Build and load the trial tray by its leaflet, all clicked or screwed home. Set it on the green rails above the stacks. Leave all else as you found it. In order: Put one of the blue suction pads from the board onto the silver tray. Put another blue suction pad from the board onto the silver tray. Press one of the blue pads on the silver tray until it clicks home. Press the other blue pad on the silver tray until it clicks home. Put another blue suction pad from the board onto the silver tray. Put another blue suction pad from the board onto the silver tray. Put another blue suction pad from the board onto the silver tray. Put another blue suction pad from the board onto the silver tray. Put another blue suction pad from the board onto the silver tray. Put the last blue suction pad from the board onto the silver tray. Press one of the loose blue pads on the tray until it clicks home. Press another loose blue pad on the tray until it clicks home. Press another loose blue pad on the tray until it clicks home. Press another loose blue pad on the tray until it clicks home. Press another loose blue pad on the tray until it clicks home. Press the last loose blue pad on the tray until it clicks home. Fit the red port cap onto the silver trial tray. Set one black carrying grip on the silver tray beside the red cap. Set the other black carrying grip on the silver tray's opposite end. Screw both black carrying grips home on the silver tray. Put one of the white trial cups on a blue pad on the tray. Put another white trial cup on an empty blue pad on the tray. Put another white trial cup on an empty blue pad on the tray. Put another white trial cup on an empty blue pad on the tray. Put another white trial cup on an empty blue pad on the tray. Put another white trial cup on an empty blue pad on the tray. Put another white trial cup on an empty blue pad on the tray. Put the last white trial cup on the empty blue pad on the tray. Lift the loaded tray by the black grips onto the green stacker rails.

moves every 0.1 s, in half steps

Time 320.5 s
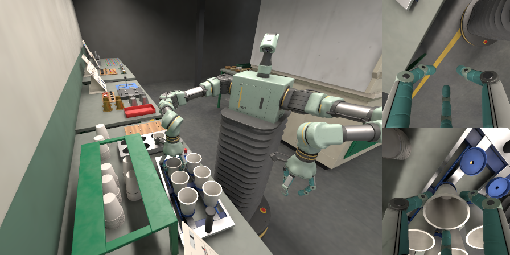C530 R484644413500600500586500550061t500462646i534519646m467519647e472588483 L598628368500600500495500600048t500532646i527484647m472484647e668556367

Rt500496500i503502500m496502500
Rt500495500i504503500m495503500
Rt500489500i510506500m490506500
hold
hold
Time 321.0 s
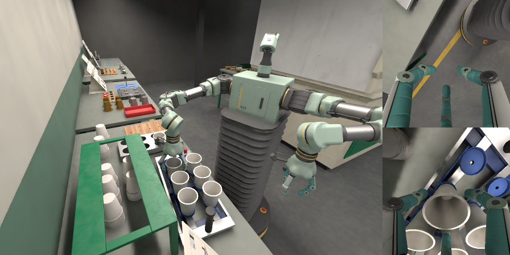C530 R484644413500600500586500550084t500450646i543525646m456525647e472588483 L598628368500600500495500600048t500532646i527484647m472484647e668556367

hold
Rm499500500
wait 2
R500468503
R500436503500498500500
R499400506500494500500
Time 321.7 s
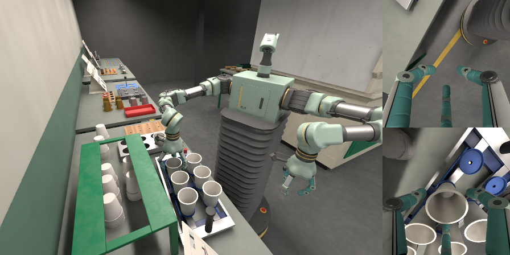C530 R483639413500600500586501551087t500449646i545526646m455526647e472586483 L598628368500600500495500600048t500532646i527484647m472484647e668556367

R500388516500490500500
R498404548500484500500
R492432586500480500500
R489462620502478499500
R487480637502476499500
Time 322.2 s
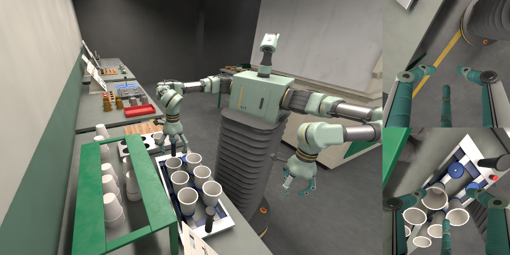C530 R482623426499600499580501560087t500449646i545526646m455526647e467575492 L598628368500600500495500600048t500532646i527484647m472484647e668556367

R487490644502476499500
R486496645502476499500
R486498645502476499500e484508633
R487502644502476499500e491504638
R487506644502476499500e501506638
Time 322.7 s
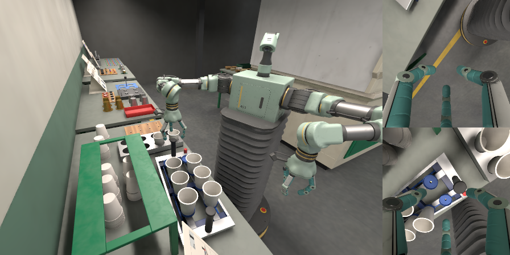C530 R479623454500600500568500573087t500449646i545526646m455526647e462575519 L598628368500600500495500600048t500532646i527484647m472484647e668556367

R487512644500476500500
R487516644500476500500
R488520641500476500500
R489530640503476500500
R490538637503476500500
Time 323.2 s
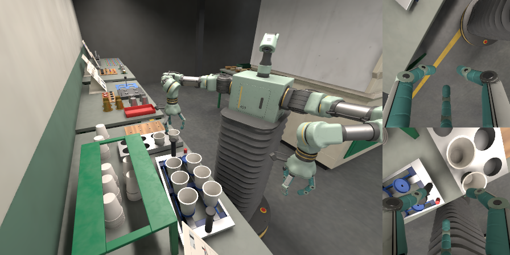C530 R476628483500600500555500583087t500449646i545526646m455526647e466575549 L598628368500600500495500600048t500532646i527484647m472484647e668556367

R490546634503476500500
R490554624502476499500
R493562593500480500500
R497566557500486500500
R499550524500492500500
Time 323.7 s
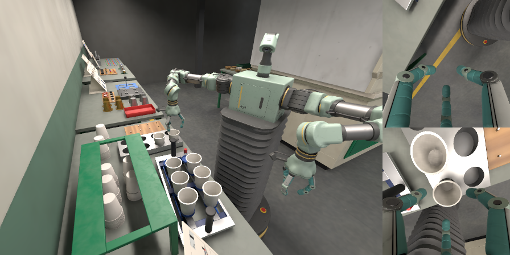C530 R474640502500600500543500590087t500449646i545526646m455526647e477575572 L598627368500600500495500600048t500532646i527484647m472484647e667556367

R501528507
hold
hold
hold
hold
